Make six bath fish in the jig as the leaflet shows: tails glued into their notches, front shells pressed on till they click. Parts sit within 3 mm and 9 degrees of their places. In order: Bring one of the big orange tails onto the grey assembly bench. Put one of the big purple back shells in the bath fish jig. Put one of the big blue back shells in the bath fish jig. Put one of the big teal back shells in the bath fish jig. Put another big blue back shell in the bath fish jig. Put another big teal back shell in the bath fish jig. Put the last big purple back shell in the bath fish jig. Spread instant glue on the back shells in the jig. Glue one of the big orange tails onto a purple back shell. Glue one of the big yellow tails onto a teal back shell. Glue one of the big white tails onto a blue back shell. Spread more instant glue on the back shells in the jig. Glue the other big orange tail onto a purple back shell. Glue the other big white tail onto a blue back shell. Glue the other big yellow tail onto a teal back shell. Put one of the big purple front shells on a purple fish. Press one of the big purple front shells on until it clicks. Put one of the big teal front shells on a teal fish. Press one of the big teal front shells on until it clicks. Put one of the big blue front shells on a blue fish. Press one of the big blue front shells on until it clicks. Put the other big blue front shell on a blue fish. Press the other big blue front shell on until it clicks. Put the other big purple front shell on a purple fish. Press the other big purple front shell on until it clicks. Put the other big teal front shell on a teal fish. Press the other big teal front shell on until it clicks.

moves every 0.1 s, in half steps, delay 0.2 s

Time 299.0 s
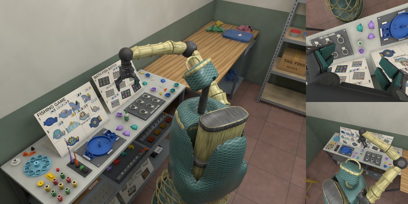C537 R469714568500600500409500459112e571673630

hold
R500496500
R500488500e500488500
R500478500e500476500
R500468500e500466500
R500460500e500462500
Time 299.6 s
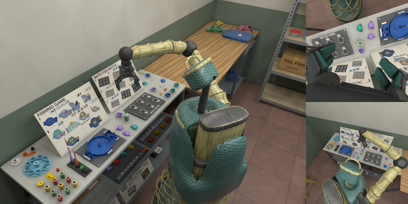C537 R469712568500600500409500459112e571672630

R500450500e499456498
R499448498e499454498
R499452498e499454498
R500458500e500458500
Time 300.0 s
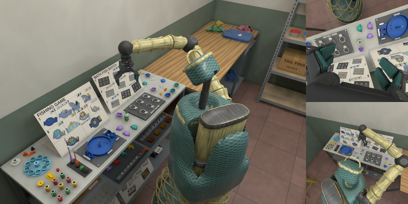C537 R469702569500600500409500459112e571663630

R500460500e500460500
R502462499e500460500
R502460499e500460500
R500458500e500460500
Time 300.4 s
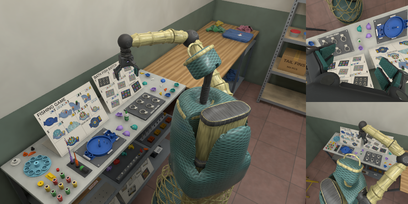C537 R469692568500600500409500459112e571653630

R498460501e500460500
R499462498e500460500
R499460498e500460500
R500460500e500460500
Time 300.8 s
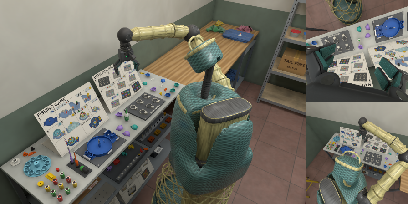C537 R469683568500600500409500459112e571644630

R500460500e501460502
R500458500e500458500
R500460500e500460500
R500462500e500462500
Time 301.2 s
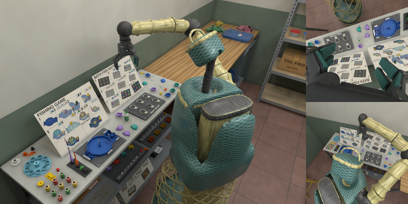C537 R469674568500600500409500459112e571635630

R500462500e500462500
R500466500e501462502
R502474499e499468504
R500486500e499482503
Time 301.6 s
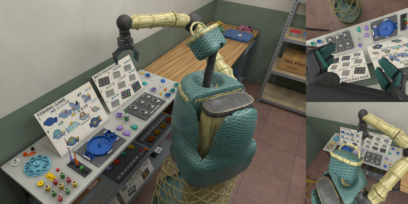C537 R469666568500600500409500459112e571627630

R500496500
hold
hold
hold
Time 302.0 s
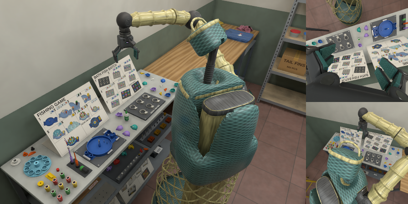C537 R469663568500600500409500459112e571622630

hold
B500500501
B500500505
B500500511
B500500517
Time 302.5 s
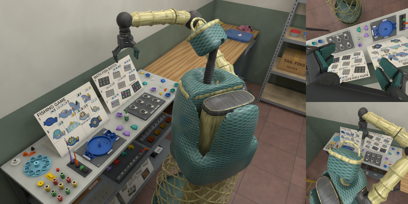C537 R469663568500600500409500459112e571622630

B500500522
R497500499 B500500528
B500500534
R499500498 B500500540
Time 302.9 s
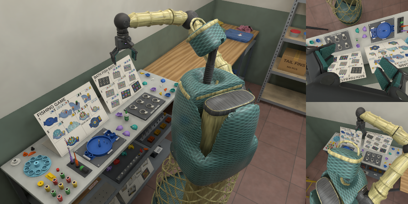C537 R466663564500600500410500455112e565622630

B500500545
R499498498 B500500549
B500500554
R499500498 B500500559
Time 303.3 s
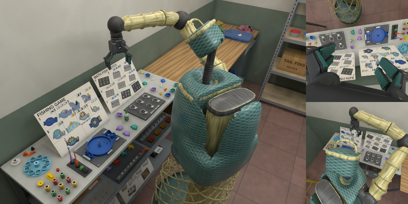C537 R459663548500600500417500444112e549622626

B500500563
B500500567
B500500570
B500500573
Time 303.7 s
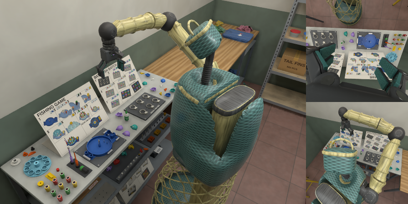C537 R452663524500600500428500430112e527622618

B500500576
B500500578
R501500497 B500500580
B500500582
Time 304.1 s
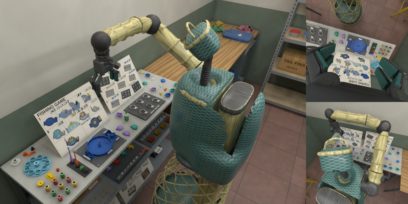C537 R450663498500600500443500418112e502622602

B500500583
B500500583
B500500584
B500500584
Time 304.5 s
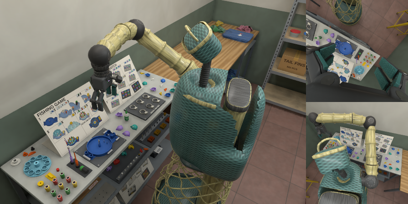C537 R456663461500600500468500405112e479622578

B500500583
B500500582
B500500580
B500500578
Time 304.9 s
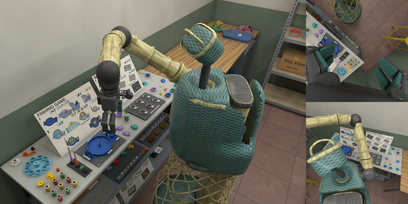C537 R471663429500600500494500400112e463622548

B500500576
B500500574
B500500571
R500498500 B500500567
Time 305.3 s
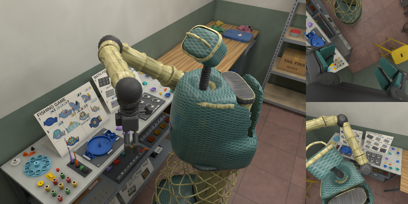C537 R489663406500600500515500401112e455622517

B500500563
B500500559
B500500555
B500500550
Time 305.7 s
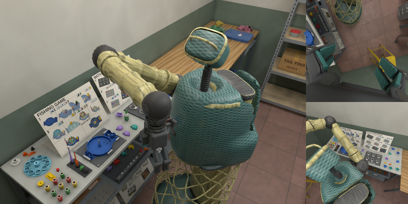C537 R514663386500600500538500408112e454622490

B500500545
R499500503 B500500541
B500500535
B500500529
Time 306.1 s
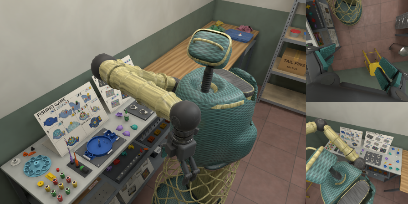C537 R532663376499600500552500415112e458622469

B500500524
B500500518
R498500501 B500500512
hold
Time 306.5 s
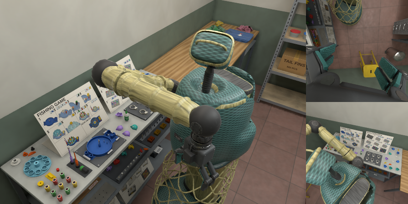C537 R544663372499600500560500420112e461622458

hold
B500500500
R500500500
R497502497498502501500
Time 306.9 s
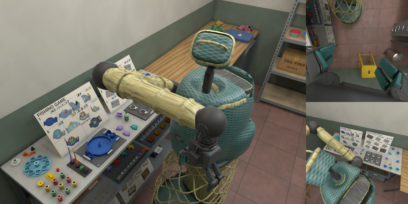C537 R547663371500600500562500422112e462622455

R489504493496506501500
R480506489495508504500
R472510486491510505500
R467512481487514504500e490488522
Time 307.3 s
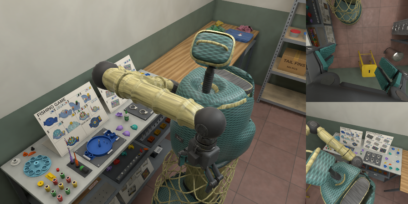C537 R546664371499600499560499420112e461622456

R457514478485518505500e489484526
R446514475483520507500e486486529
R437516472480520508500e483486534
R430516469478522509500e481484539
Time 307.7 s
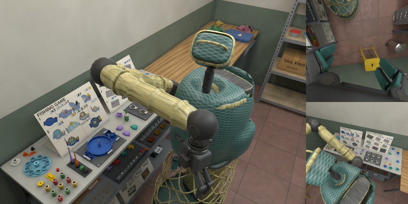C537 R538666366495599490552494415112e459620460

R420512472475524508500e480482544
R409512472471526509500e478482551
R402510474469526510500e477480555
R394508476469524508500e477480560
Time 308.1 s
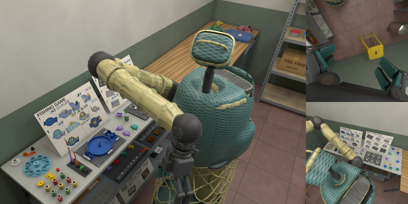C537 R522670360486596476537483409112e455617468

R388506483467524508500e476480564
R381502489465522509500e478482570
R377500496464520507500e477482574
R375498503464518505500e476484579
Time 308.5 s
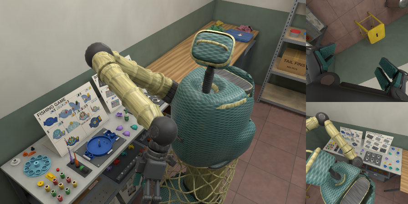C537 R499672354474587458521463410112e450613481

R376498511466516504500e479484582
R377500522465514502500e481486586
R382502532467510502500e480490590
R388504543468506499500e481494594
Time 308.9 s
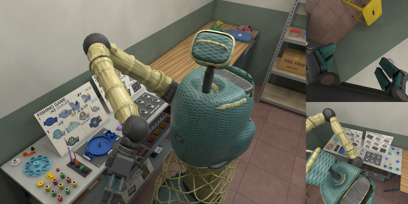C537 R471672355464573441511441420112e445610498

R396510551472502496500e484496597
R407514558472500492500e484500597
R417516557472498484500e484508595
R429514547471496475500e482516585
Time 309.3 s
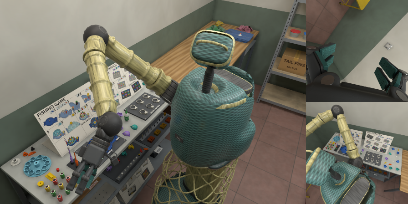C537 R446673363462557427506423436112e441608518

R442510535472494469500e481522573
R452508527474490462500e481526560
R458512526479488460500e484524549
R463524524486488462500e487518533
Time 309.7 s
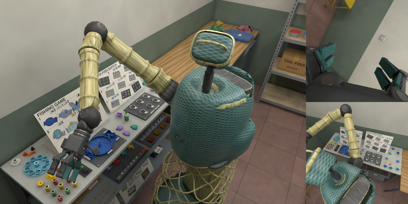C537 R430676374473545415493411455112e437612537

R468542518496488466500e498504507
R474562510508486470500
R476570505518486478500
R475568508524490484500e536452432
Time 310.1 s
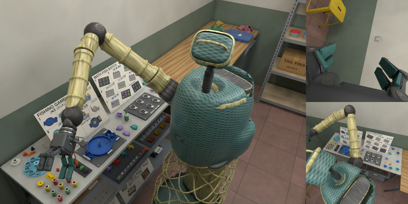C537 R422682379493540409470412463112e434615544

R472564517527492487500e539452431
R469560528532494488500e540456433
R464554538534496487500e543460436
R462544545534500489500e546462438
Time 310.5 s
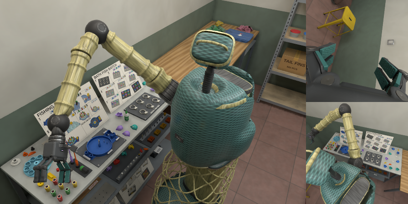C537 R416697382508555417462424447112e440608532

R460534552535502491500e546464440
R459526557536504493500e546466440
R458520561536506495500e547470441
R456512568537508497500e546472446
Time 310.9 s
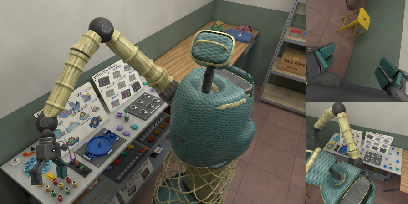C537 R407708393515573433456444430112e448600519

R454506575537512497500e545474450
R455502583537514499500e544478453
R452500588537514503500e543480457
R455496591533516504500
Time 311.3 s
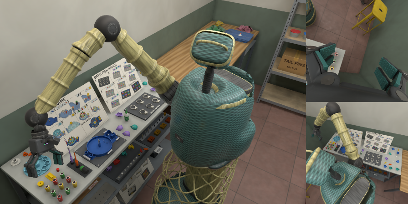C537 R399711406515586451451463421112e457595509

R458490588529516506500
R463488583527516506500
R467484577525514505500
R473482569523514506500
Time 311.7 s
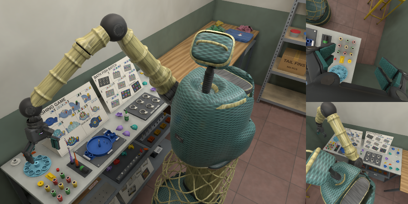C537 R387710429508596475440485421112e466591502

R477482562519512507500e523492480
R483482552516510505500e519492486
R486482544514510504500e517494486
R490486535511508503500e515496487
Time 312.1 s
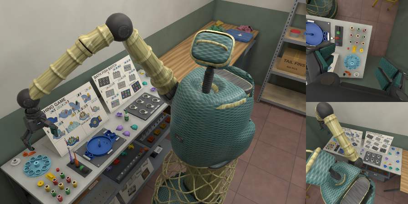C537 R381706445503600491432495427112e472588497

R493490525509506501500
R495492516
R499496509503502501500
hold
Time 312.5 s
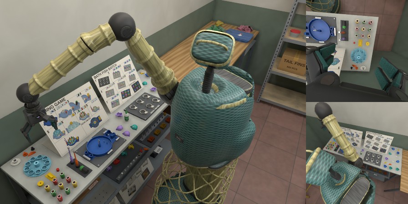C537 R378703453501600499428499431112e474587495

hold
hold
hold
R474522512500498500460
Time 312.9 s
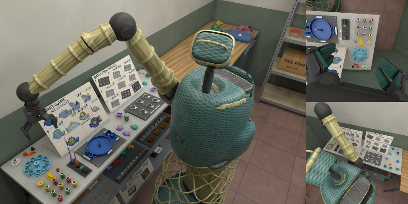C537 R378702454500600500427500432112e475587494

R448548527500498500460
R425574540499500498460
R414588548499500498461
R411596551497500499500
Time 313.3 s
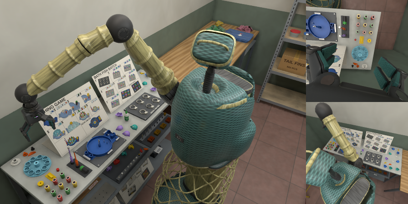C537 R372707457500600500428500431101e469590495

R412600548495500497500
R418602546495500497500
R428602543495500497500
R440594537493500498500
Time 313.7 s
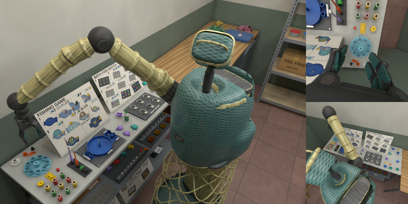C537 R353728468503600498428501431062e448606499

R451588532493500498500
R462580525496500499500
R471574520497500499500
R479562515
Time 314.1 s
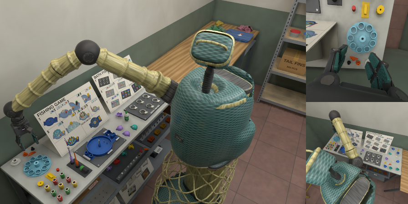C537 R339750476507600494428501431062e431624505

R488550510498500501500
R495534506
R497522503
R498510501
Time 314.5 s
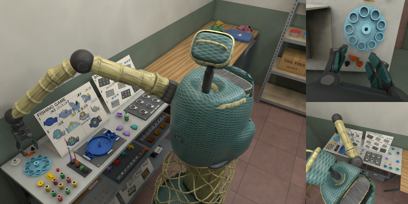C537 R334764480508599493428501431062e423636507

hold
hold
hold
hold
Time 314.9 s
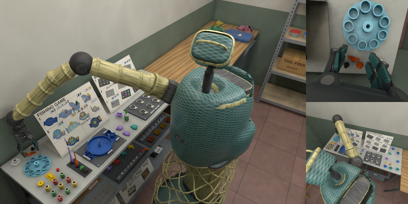C537 R333768481508599492428501431062e422638507

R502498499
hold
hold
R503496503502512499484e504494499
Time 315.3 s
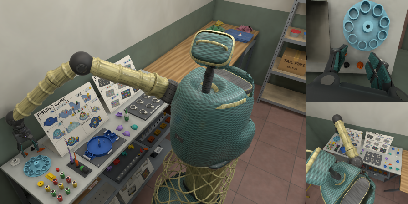C537 R333767481508599492428501431062e422638507

R507494508506528500500
R510494513513542500500
R515494514516556499500
R517494520520568498500
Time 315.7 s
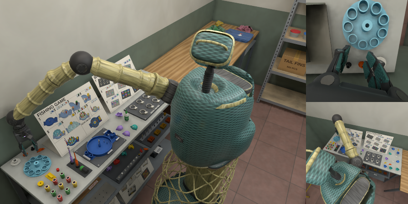C537 R334767482507600494421502439046e423637506

R517496526523578499500
R517498526523580499500
R518500526523580499500
R518500524523578499500
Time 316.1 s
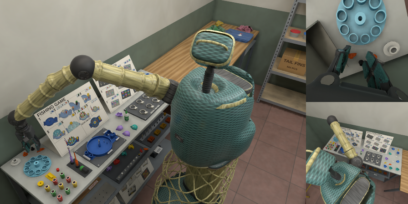C537 R337766487508600504401508486046e428636492

R517502522523574499500
R515502521521566500500
R512504519516556499500
R511504515512542498500
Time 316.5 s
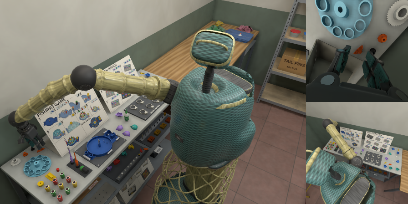C537 R340766492513598513408507539046e431642478

R507502510508528500500
R503500503504514501500
hold
hold
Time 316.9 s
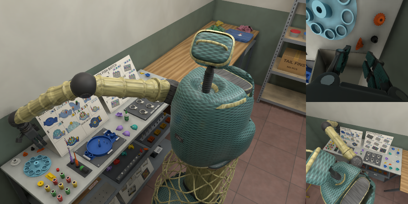C537 R342767495520596518430501572046e432647473

hold
R501518502500502500492
R503534501500504500500
R503538501
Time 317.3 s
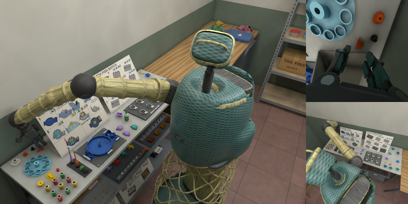C537 R343767496520596518433500574045e432647472

R500532500
R502522499500500500500
R502512499
hold
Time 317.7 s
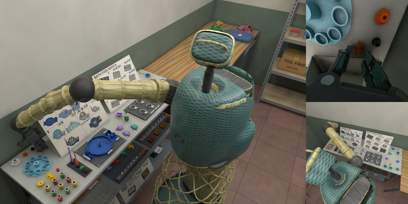C537 R343775496521596518434500575038e429652472

R500502500
R500502500500500500477
hold
hold
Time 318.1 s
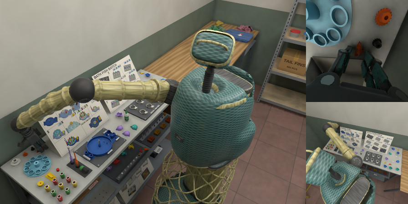C537 R343776496521596518434500575038e429653472

hold
hold
R503502501500500500492
hold
hold
